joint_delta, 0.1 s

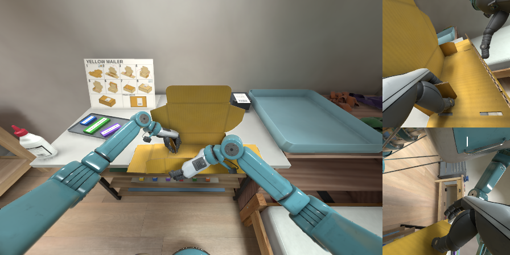R joints 36 21 -44 108 73 -69 -88, 398 33 966, 44 45 -78, -63 77 10, 61, tips 16 11 124, 21 88 125, 4 88 125. L joints 54 18 -42 63 76 -74 -35, 532 82 917, -24 -15 -96, -46 89 -2, 0, tips 16 -38 124, 21 -51 126, 5 -52 123. Torso joints 366. Base. Head 0 42. Camera 129 0 1429, 74 0 -67, 0 -100 0

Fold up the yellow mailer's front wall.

R544483493438515461508507t494492499i500500500m500500500 L496491496468502500482500t500488495i499509496m500501501 B500500500 E501500
